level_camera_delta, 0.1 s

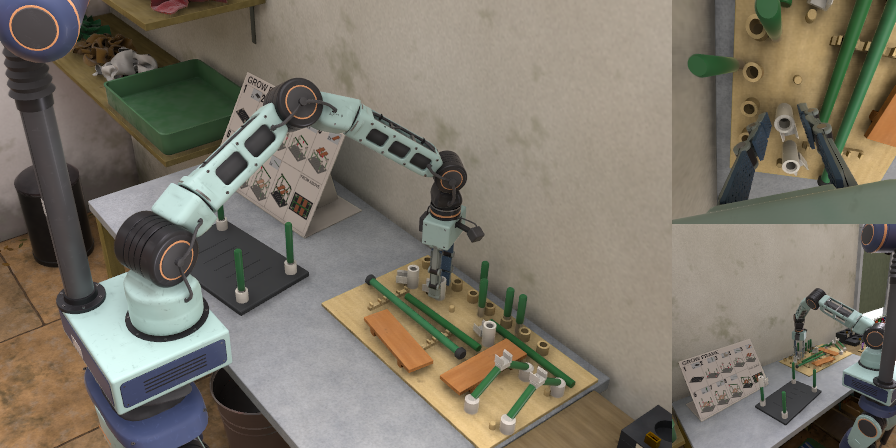R 214 1113 1425, 0 100 0, -49 0 -87, 44. Base. Camera 2012, -1 56 83, 100 1 0

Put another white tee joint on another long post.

R500500500500500500460 B500500500
